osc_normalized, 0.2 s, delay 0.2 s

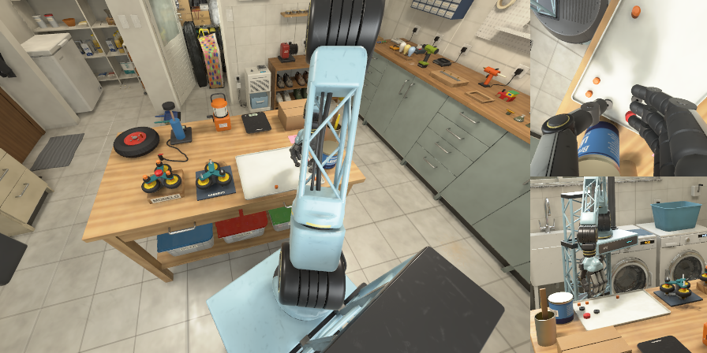R 496 -413 986, 0 1 -100, 98 17 0, 38, tips 0 -32 176, 30 29 178, 0 29 178, -30 29 178. Camera 4 160 1711, 54 -37 -76, -56 -83 0

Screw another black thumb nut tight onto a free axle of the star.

[-0.022, -0.061, -0.107, -0.001, -0.012, 0.049, 0.50, 0.000, 0.000, 0.000, 0.000, 0.000, 0.000, 0.000, 0.000, 0.000, 0.000, 0.000, 0.000]
